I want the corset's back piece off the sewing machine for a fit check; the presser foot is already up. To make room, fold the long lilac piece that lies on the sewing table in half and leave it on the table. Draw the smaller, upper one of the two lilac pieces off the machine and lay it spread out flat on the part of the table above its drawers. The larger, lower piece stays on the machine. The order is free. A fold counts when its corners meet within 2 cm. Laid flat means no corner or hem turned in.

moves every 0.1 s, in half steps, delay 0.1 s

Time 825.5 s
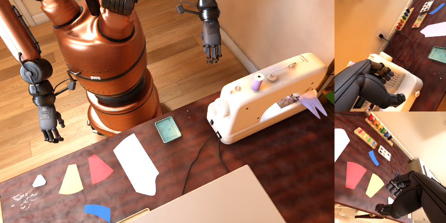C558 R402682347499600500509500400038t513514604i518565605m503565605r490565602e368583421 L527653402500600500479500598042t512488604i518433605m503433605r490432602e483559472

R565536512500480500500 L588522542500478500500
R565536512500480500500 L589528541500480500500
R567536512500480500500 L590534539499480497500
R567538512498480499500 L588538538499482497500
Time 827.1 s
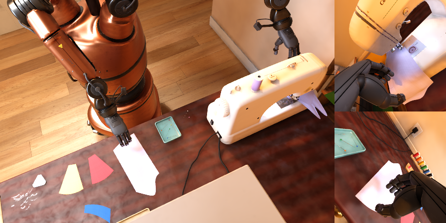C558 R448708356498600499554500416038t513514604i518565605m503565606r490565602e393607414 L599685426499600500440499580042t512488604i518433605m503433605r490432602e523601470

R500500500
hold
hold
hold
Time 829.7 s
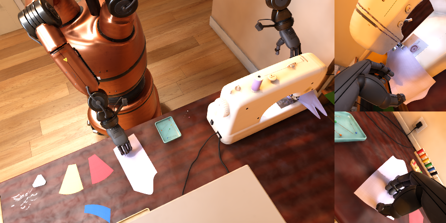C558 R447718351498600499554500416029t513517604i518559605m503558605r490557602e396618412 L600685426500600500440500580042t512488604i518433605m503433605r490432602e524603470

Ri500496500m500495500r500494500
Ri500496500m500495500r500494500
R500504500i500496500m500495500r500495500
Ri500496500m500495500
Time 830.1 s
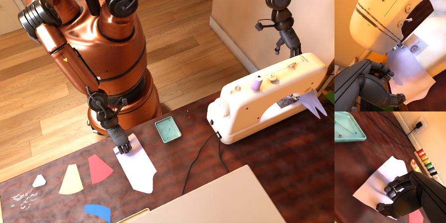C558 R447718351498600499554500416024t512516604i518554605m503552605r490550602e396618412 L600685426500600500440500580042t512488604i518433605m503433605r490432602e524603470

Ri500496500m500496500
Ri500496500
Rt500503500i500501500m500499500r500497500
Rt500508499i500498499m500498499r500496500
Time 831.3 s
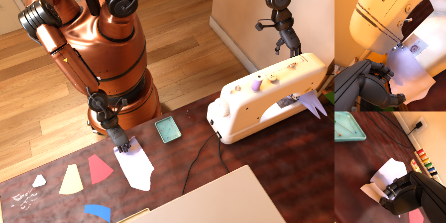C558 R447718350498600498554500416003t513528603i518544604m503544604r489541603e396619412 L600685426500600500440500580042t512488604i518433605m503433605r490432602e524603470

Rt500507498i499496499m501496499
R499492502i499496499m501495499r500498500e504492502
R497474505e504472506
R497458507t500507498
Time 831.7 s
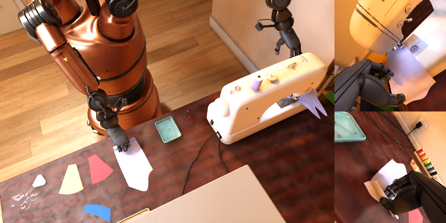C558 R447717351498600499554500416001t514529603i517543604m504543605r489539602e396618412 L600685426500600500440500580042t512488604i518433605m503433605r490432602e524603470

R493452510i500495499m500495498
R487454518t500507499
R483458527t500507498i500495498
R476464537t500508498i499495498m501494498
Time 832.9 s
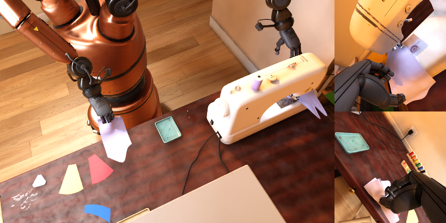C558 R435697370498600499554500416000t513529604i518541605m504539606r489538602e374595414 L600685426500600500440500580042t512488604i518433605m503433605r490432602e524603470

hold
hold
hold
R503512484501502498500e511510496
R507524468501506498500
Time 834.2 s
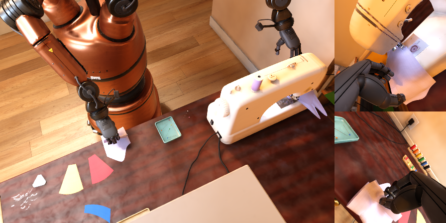C558 R439711354499600500548500412000t513528604i518541605m503539606r489538602e386610411 L600685426500600500440500580042t512488604i518433605m503433605r490432602e524603470

R507514486e520518501
Re504506500
hold
hold
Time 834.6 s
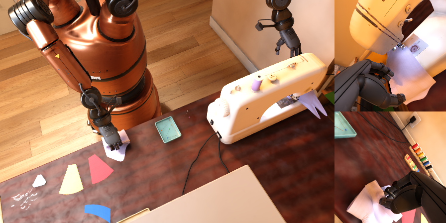C558 R441714350500600500548500412000t513528604i518541605m503539606r489538602e391613411 L600685426500600500440500580042t512488604i518433605m503433605r490432602e524603470

hold
Ri500501500
Rt499495501i500507502m499507501r499508501
Rt499486501i501520502m499522502r499521502
Rt500480500i500526500m500530500r500530500
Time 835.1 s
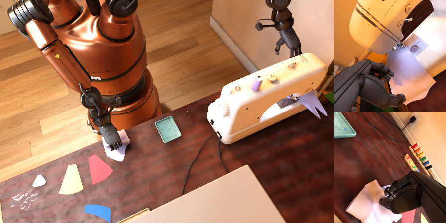C558 R441714350500600500548500412002t513527604i518543606m503540606r489540603e391613411 L600685426500600500440500580042t512488604i518433605m503433605r490432602e524603470

Ri500523499m501522499r501525499
Ri500514498m501514498
Ri500506499r501507499
hold
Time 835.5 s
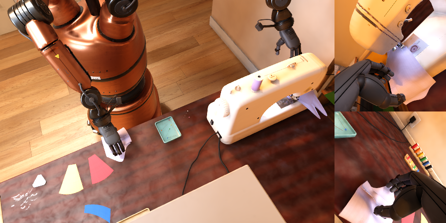C558 R441714350500600500548500412048t513509604i518570606m503568606r489569603e391613411 L600685426500600500440500580042t512488604i518433605m503433605r490432602e524603470

hold
hold
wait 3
R501500498
R502498496499500497500
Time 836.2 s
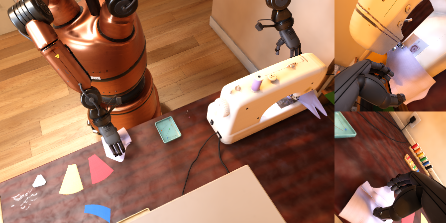C558 R441714350500600500548500412052t513507604i518571605m503571605r490572602e391613411 L600685426500600500440500580042t512488604i518433605m503433605r490432602e524603470

R503498495496500498500
R501498494496500498500
R502500492496500498500
R504498491496500498500
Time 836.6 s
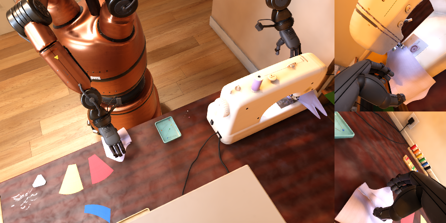C558 R442714349501600498548498412052t513507604i518571605m503571605r490572602e389615410 L600685426500600500440500580042t512488604i518433605m503433605r490432602e524603470

R505498489495500497500
R504498487493500497500
R505498485494500495500
R508498484494500495500
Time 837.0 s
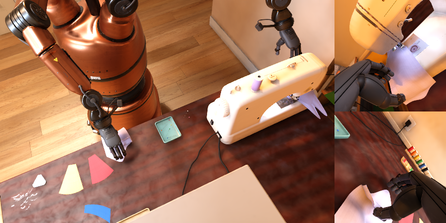C558 R443714346503600494548493413052t513507604i518571605m503571605r490572602e387617409 L600685426500600500440500580042t512488604i518433605m503433605r490432602e524603470

R509500482491500496500
R508498479491500496500
R507498481492502494500
R506496483491502496500
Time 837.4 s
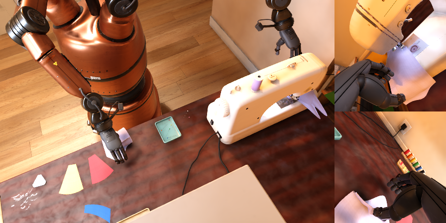C558 R445714342507599488548486413052t513507604i518571605m503571605r490572602e385622408 L600685426500600500440500580042t512488604i518433605m503433605r490432602e524603470

R505480489495500497500
R502462496
R497452501
R490450502e505448509
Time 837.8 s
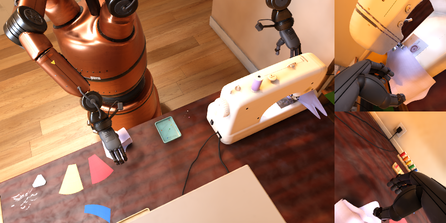C558 R446708340508598485547483413052t513507604i518571605m503571605r490572602e383621408 L600685426500600500440500580042t512488604i518433605m503433605r490432602e524603470

R476452508507502503500e510434516
R461456517514504507500e514426522
R455464520514504507500e516430526
R453468519512504508500e520438527
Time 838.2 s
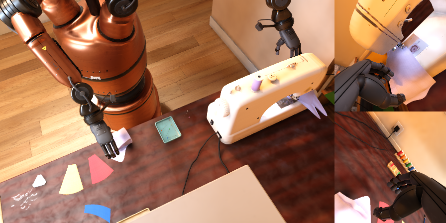C558 R439698342505599491546490412052t513507604i518571605m503571605r490572602e384608411 L600685426500600500440500580042t512488604i518433605m503433605r490432602e524603470

R454472518512504508500e507450523
R461476517511504505500
R469482514507504503500
R481490507505502503500
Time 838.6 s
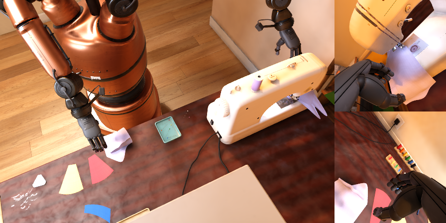C558 R430693346501600498543498410052t513507604i518571605m503571605r490572602e384597415 L600685426500600500440500580042t512488604i518433605m503433605r490432602e524603470

hold
hold
R501500503
hold
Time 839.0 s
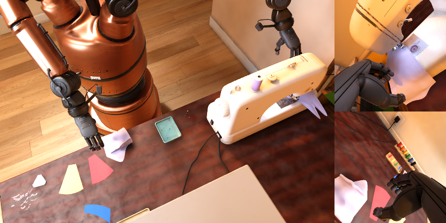C558 R429692346500600500543500410052t513507604i518571605m503571605r490572602e380596415 L600685426500600500440500580042t512488604i518433605m503433605r490432602e524603470

hold
R513514504496500498500
R524526509e544508506
R535534515495500497500e504530487
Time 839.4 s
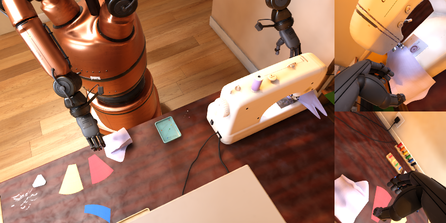C558 R431694347500600499543499410052t513507604i518571605m503571605r490572602e384596416 L600685426500600500440500580042t512488604i518433605m503433605r490432602e524603470

R540544513489502495500e478552472
R548546512487502494500
R543536512491500496500
R530524508493500497500 L502500501
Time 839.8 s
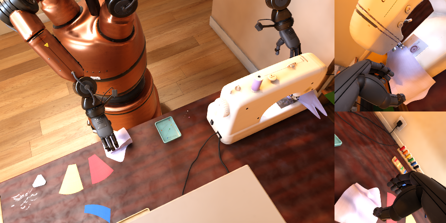C558 R440704350503600492542492410052t513507604i518571605m503571605r490572602e383605411 L600685426500600500440500580042t512488604i518433605m503433605r490432602e524603470

hold
R502502501
hold
hold
R501516494
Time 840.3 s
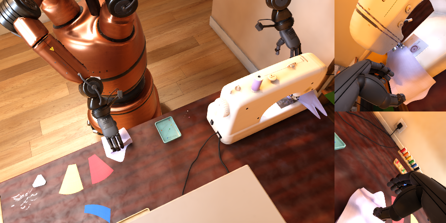C558 R443706351504599490542489410052t513507604i518571605m503571605r490572602e383610410 L600685426500600500440500580042t512488604i518433605m503433605r490432602e524603470

R502532486
R504540482
R505536480
R505526480
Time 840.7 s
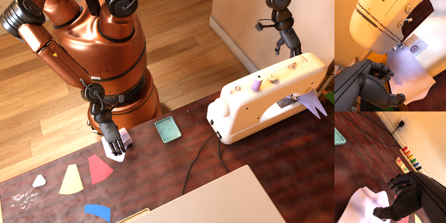C558 R443712348504599490542489410052t513507604i518571605m503571605r490572602e385616409 L600685426500600500440500580042t512488604i518433605m503433605r490432602e524603470

R507516481
R507508481500500500500
R507504481
R508500479
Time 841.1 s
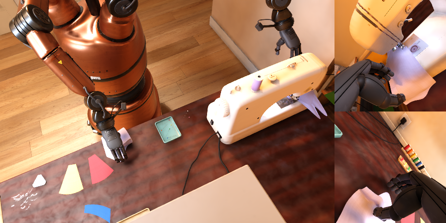C558 R445716344504599490542489410052t513507604i518571605m503571605r490572602e389621409 L600685426500600500440500580042t512488604i518433605m503433605r490432602e524603470

R506502478
R507502481e537508511
R507500481e532508511
R507498490
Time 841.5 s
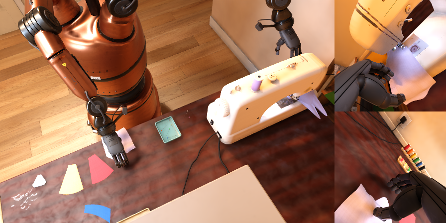C558 R446716339504599490542489410052t513507604i518571605m503571605r490572602e395623411 L600685426500600500440500580042t512488604i518433605m503433605r490432602e524603470

R502498496
hold
hold
hold
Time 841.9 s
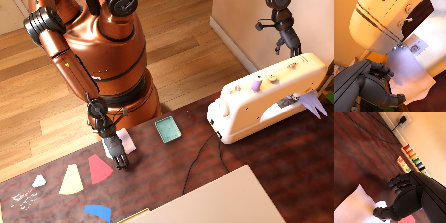C558 R447716338504599490542489410052t513507604i518571605m503571605r490572602e397624411 L600685426500600500440500580042t512488604i518433605m503433605r490432602e524603470

R514498509
R528498516
R533500518
R528502516
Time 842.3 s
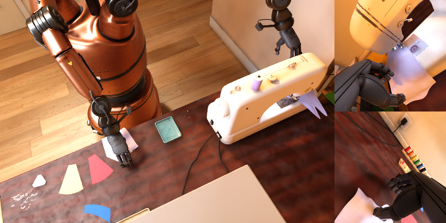C558 R451716340504599490542489410052t513507604i518571605m503571605r490572602e398624412 L600685426500600500440500580042t512488604i518433605m503433605r490432602e524603470

R518508509
R510512503
hold
R499506497
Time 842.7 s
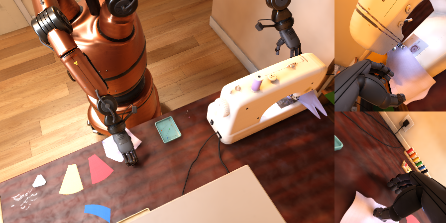C558 R454717341504599490542489410052t512507604i518571605m503571605r490572602e401626413 L600685426500600500440500580042t512488604i518433605m503433605r490432602e524603470

R498504490
R496504485
R494504484t500501501
R495504487500500500500t500502501
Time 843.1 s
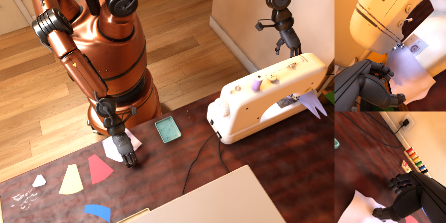C558 R454717340504599490542489410053t513506604i518571605m503571605r490572602e401627413 L600685426500600500440500580042t512488604i518433605m503433605r490432602e524603470

R496504489
hold
Rt499503500
hold
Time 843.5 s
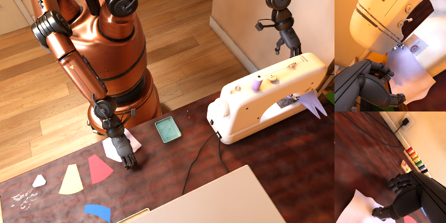C558 R454717338504599491542490410052t513507605i518571605m503571605r490572602e400629412 L600685426500600500440500580042t512488604i518433605m503433605r490432602e524603470

Rt498503500
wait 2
R499506497500500500500
hold
R493504497
R487502494t499502499
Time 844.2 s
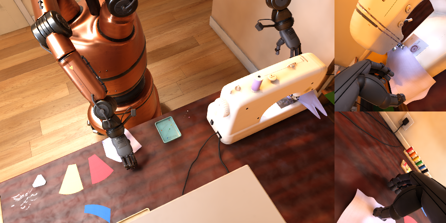C558 R454717338504599491542490410052t513507605i518571605m503571605r490572602e400629412 L600685426500600500440500580042t512488604i518433605m503433605r490432602e524603470

R484498492
R484494492
R485492490t500499500
R484494492t501498501
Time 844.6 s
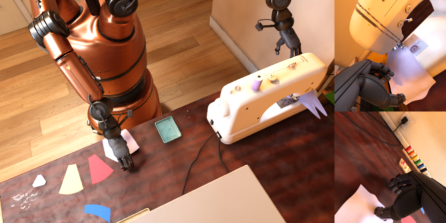C558 R451717337504599491542490410050t512509604i518571605m503571605r490572602e398628412 L600685426500600500440500580042t512488604i518433605m503433605r490432602e524603470

R484498492
R484500492
R489498495
R494498499
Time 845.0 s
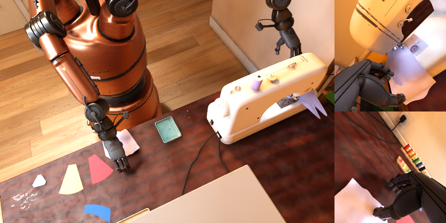C558 R447716335504599491542490410052t513507605i518571605m503571605r490572602e396628411 L600685426500600500440500580042t512488604i518433605m503433605r490432602e524603470

hold
hold
hold
R505482504
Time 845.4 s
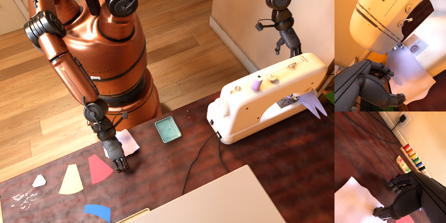C558 R447716335504599491542490410052t513507605i518571605m503571605r490572602e395627411 L600685426500600500440500580042t512488604i518433605m503433605r490432602e524603470

R511468510
R525472517
R540484524
R547496527
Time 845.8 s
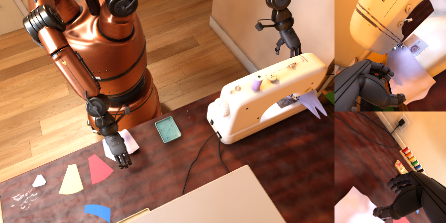C558 R451711338504599491542490410052t513507605i518571605m503571605r490572602e397623411 L600685426500600500440500580042t512488604i518433605m503433605r490432602e524603470

R546504524
R532514516
R516522508
R507526503
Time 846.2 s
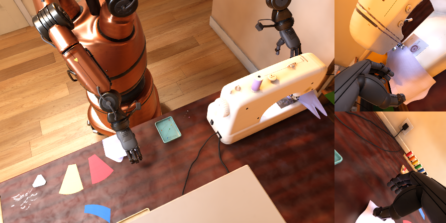C558 R459713342504599491542490410052t513507605i518571605m503571605r490572602e403624414 L600685426500600500440500580042t512488604i518433605m503433605r490432602e524603470

R502524501
R498516499
R495506497
R489500495
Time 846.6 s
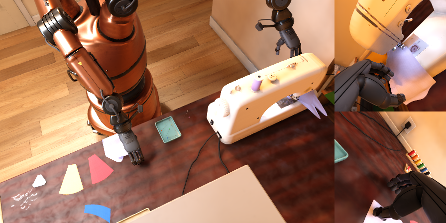C558 R460717342504599491542490410052t513507605i518571605m503571605r490572602e404628414 L600685426500600500440500580042t512488604i518433605m503433605r490432602e524603470

R484500492
R482502491t499500499
R481500493
R483500494
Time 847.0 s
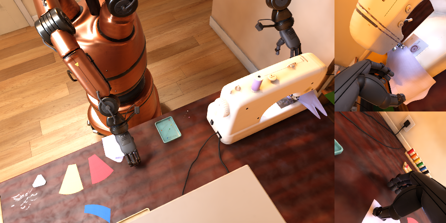C558 R456717341504599491542490410052t513507605i518571605m503571605r490572602e403628414 L600685426500600500440500580042t512488604i518433605m503433605r490432602e524603470

R486500491
hold
R498500499
hold
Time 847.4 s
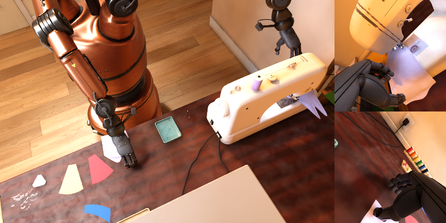C558 R454717339504599491542490410052t513507604i518571605m503571605r490572602e401627413 L600685426500600500440500580042t512488604i518433605m503433605r490432602e524603470

Rt500500501
R500496500
R500480500
R500462500
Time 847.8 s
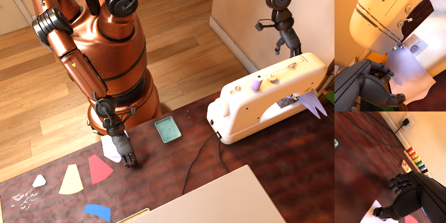C558 R454717340504599491542490410052t512507605i518571605m503571605r490572602e401627413 L600685426500600500440500580042t512488604i518433605m503433605r490432602e524603470

R497454501
R492450503
R478454505502500501500
R462456506504500502500
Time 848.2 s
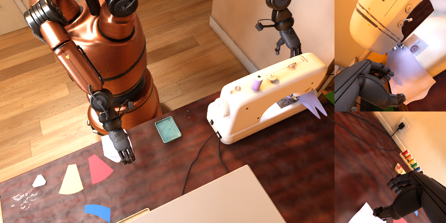C558 R453707340504599491542490410052t512507605i518571605m503571605r490572602e399619413 L600685426500600500440500580042t512488604i518433605m503433605r490432602e524603470

R440458509507500503500
R425458513509498504500
R423460512509498504500
R432462512507500503500
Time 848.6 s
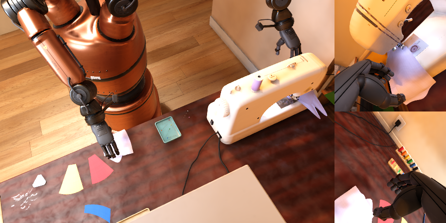C558 R439697342502600496542495410052t512507605i518571605m503571605r490572602e389606413 L600685426500600500440500580042t512488604i518433605m503433605r490432602e524603470

R446472510505500503500
R463482507505500503500
R480492504
R495496502
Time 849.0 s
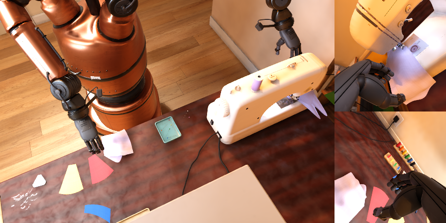C558 R429692344500600500542500409052t512507605i518571605m503571605r490572602e378599413 L600685426500600500440500580042t512488604i518433605m503433605r490432602e524603470

hold
hold
R512520493495500497500
R524542487491500496500e555524500
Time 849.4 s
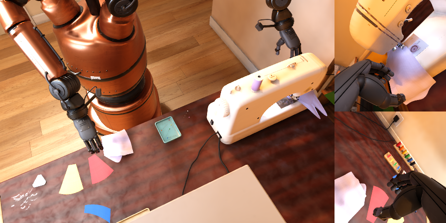C558 R429692343500600499542499409052t512507605i518571605m503571605r490572602e377599413 L600685426500600500440500580042t512488604i518433605m503433605r490432602e524603470

R528550487491500496500e541540493
R527548486491500496500e504554482
R523548484489500495500e484564477
R521544484487502494500
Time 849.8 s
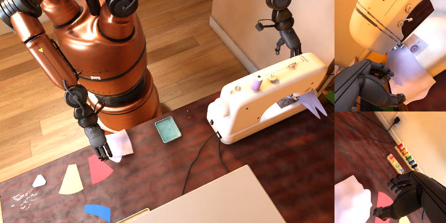C558 R435703340503600493543492410052t512507605i518571605m503571605r490572602e384607411 L600685426500600500440500580042t512488604i518433605m503433605r490432602e524603470

R519540489491502496500
R509534491
R502532496
R499530497
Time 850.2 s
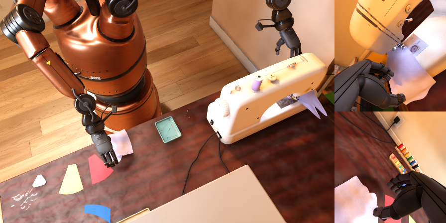C558 R438712338505599488542487410052t512507605i518571605m503571605r490572602e382619408 L600685426500600500440500580042t512488604i518433605m503433605r490432602e524603470

R497522496
R495510496
R495500493
R493500492
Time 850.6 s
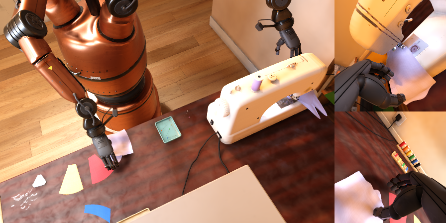C558 R437716337505599488542486410052t512507605i518571605m503571605r490572602e382624407 L600685426500600500440500580042t512488604i518433605m503433605r490432602e524603470

R493500492
R493500492
R494502495
R496504498
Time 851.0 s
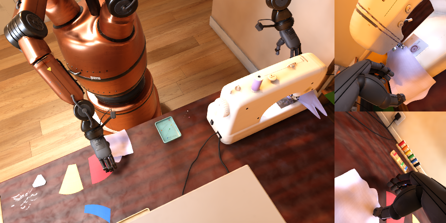C558 R436716335505599487542486410052t512507605i518571605m503571605r490572602e382625407 L600685426500600500440500580042t512488604i518433605m503433605r490432602e524603470

R498506499
hold
hold
Rt500500499
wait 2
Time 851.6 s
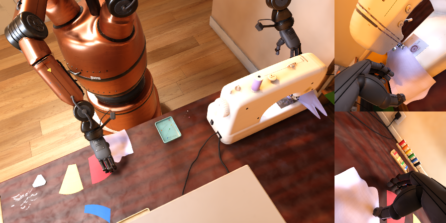C558 R435717335505599488542487410052t513507605i518571605m503571605r490572602e382625407 L600685426500600500440500580042t512488604i518433605m503433605r490432602e524603470

R498500495
R497498492
R495498491
R494498490
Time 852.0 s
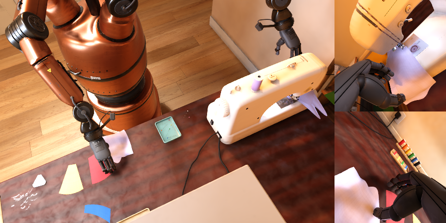C558 R435717334505599488542487410052t513507604i518571605m503571605r490572602e383626407 L600685426500600500440500580042t512488604i518433605m503433605r490432602e524603470

R495500493
R498500495
hold
hold
